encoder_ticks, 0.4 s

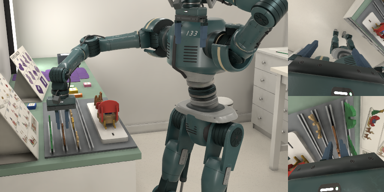R joints 84 35 -99 72 -91 77 -28, 556 -226 85, 0 0 -100, 91 -41 0, 22. L joints 135 49 -82 126 -40 104 -95, 236 166 431, 0 0 -100, 0 -100 0, 110. Torso joints 480. Base. Camera 1205 1122 620, -60 -75 -27, -78 62 -1
3000,2444,923,2868,1013,2920,1727,22,3588,2610,1115,3480,1596,3230,971,110,480,0,0,2048

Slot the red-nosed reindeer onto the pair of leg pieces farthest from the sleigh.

2947,2423,912,2828,991,2867,1715,22,3589,2610,1115,3480,1596,3230,971,110,480,0,0,2048
